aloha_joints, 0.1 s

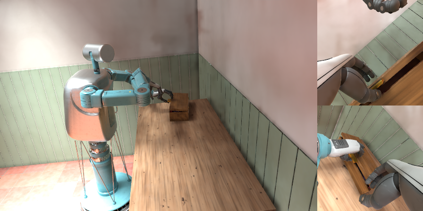R joints 95 3 -78 106 51 -97 78, 453 87 184, 0 0 -100, 95 30 0, 29, tips 16 24 124, 21 68 125, 4 68 126. L joints 67 62 -90 126 -31 -60 103, 558 213 109, 72 -9 -69, -68 9 -73, 33, tips 15 -23 125, 21 -70 126, 4 -71 125. Torso joints 243. Base. Camera 497 -1515 796, -2 92 -39, 100 -2 -9
[1.170, 1.081, -1.569, 2.197, -0.546, -1.044, 1.789, 0.34, 0.015, -0.023, 0.125, 0.021, -0.070, 0.126, 0.004, -0.071, 0.125, 1.663, 0.058, -1.362, 1.856, 0.889, -1.696, 1.363, 0.30, 0.016, 0.024, 0.124, 0.021, 0.068, 0.125, 0.004, 0.068, 0.126, 0.243, 0.000, 0.000, 0.000]

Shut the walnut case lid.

[1.142, 1.077, -1.572, 2.183, -0.612, -1.045, 1.821, 0.33, 0.015, -0.023, 0.124, 0.021, -0.070, 0.125, 0.004, -0.071, 0.125, 1.663, 0.058, -1.362, 1.856, 0.889, -1.696, 1.363, 0.30, 0.016, 0.025, 0.124, 0.021, 0.068, 0.125, 0.004, 0.068, 0.126, 0.243, 0.000, 0.000, 0.000]
